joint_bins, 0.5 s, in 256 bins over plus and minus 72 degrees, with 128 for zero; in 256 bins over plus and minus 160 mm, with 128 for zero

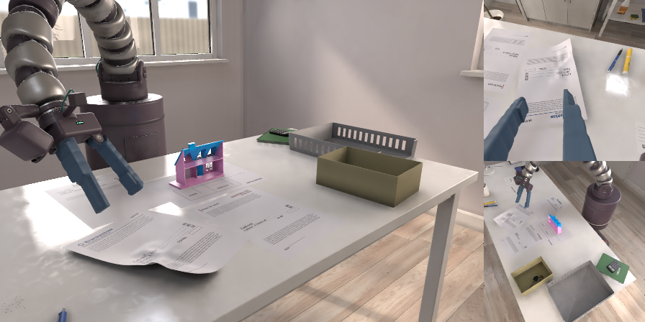R joints 34 18 7 19 -139 -13 -103, 654 -323 86, 57 17 -80, 41 -91 9, 85. Torso joints 113. Camera 1324 -534 381, -73 60 -31, 64 77 0

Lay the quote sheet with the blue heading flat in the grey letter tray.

128 131 125 126 128 128 129 186 128
